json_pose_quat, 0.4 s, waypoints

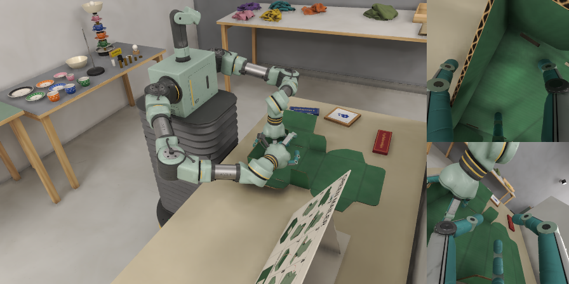R 567 -101 158, 7 99 -14, 96 -3 27, 59, tips 0 -38 146, 32 19 146, -32 19 146. L 447 8 17, -5 -1 -100, 48 88 -3, 142, tips 0 84 146, 72 -41 146, -71 -40 147. Base. Camera 904 -1035 878, -49 66 -58, 84 54 -8
{"right": {"position": [0.567, -0.101, 0.158], "rotation": [0.376, -0.478, -0.586, -0.535], "gripper": 0.059, "thumb": [0.000, -0.038, 0.146], "index": [0.032, 0.019, 0.146], "middle": [-0.032, 0.019, 0.146]}, "left": {"position": [0.447, 0.008, 0.017], "rotation": [0.023, -0.246, -0.969, 0.009], "gripper": 0.142, "thumb": [0.000, 0.084, 0.146], "index": [0.072, -0.041, 0.146], "middle": [-0.071, -0.040, 0.147]}, "base": [0.000, 0.000, 0.000]}

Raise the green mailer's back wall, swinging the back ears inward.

{"right": {"position": [0.610, -0.099, 0.161], "rotation": [0.461, -0.576, -0.478, -0.478]}, "left": {"position": [0.447, 0.010, 0.009], "rotation": [0.035, -0.241, -0.970, 0.011], "gripper": 0.135, "thumb": [0.000, 0.078, 0.148], "index": [0.070, -0.040, 0.147], "middle": [-0.070, -0.037, 0.148]}}
